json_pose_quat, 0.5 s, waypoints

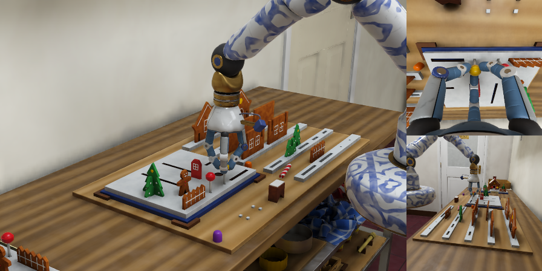R 508 21 862, 0 2 -100, 80 60 2, 16, tips 0 -15 146, 16 9 146, -13 8 146. Camera 314 1274 1397, 18 -92 -34, -98 -20 1
{"arm": {"position": [0.508, 0.021, 0.862], "rotation": [0.004, -0.450, -0.893, -0.011], "gripper": 0.016, "thumb": [0.000, -0.015, 0.146], "index": [0.016, 0.009, 0.146], "middle": [-0.013, 0.008, 0.146]}}

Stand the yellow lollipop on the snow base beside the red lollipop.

{"arm": {"rotation": [0.004, -0.450, -0.893, -0.010], "thumb": [0.000, -0.016, 0.146], "middle": [-0.014, 0.008, 0.146]}}
